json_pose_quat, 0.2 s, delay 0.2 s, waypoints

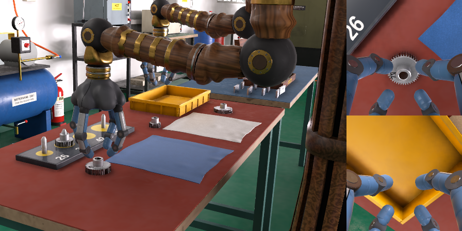R 652 -479 122, 0 0 -100, 0 100 0, 54, tips 0 -37 179, 36 0 179, 0 37 179, -37 0 179. L 481 202 64, 0 1 -100, -1 -100 -1, 54, tips 0 37 179, 37 0 179, 0 -37 179, -37 0 179. Base. Camera -106 1048 424, 40 -88 -26, -91 -42 4
{"right": {"position": [0.652, -0.479, 0.122], "rotation": [0.001, 0.000, -1.000, 0.000], "gripper": 0.054, "thumb": [0.000, -0.037, 0.179], "index": [0.036, 0.000, 0.179], "middle": [0.000, 0.037, 0.179], "ring": [-0.037, 0.000, 0.179]}, "left": {"position": [0.481, 0.202, 0.064], "rotation": [0.003, -1.000, 0.004, -0.002], "gripper": 0.054, "thumb": [0.000, 0.037, 0.179], "index": [0.037, 0.000, 0.179], "middle": [0.000, -0.037, 0.179], "ring": [-0.037, 0.000, 0.179]}, "base": [0.000, 0.000, 0.000]}

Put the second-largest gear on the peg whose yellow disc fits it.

{"right": {"middle": [0.000, 0.036, 0.179]}, "left": {"position": [0.481, 0.204, 0.056], "rotation": [0.000, -1.000, 0.000, 0.001], "gripper": 0.044, "thumb": [0.000, 0.032, 0.179], "index": [0.032, 0.000, 0.179], "middle": [0.000, -0.032, 0.179], "ring": [-0.032, 0.000, 0.179]}}
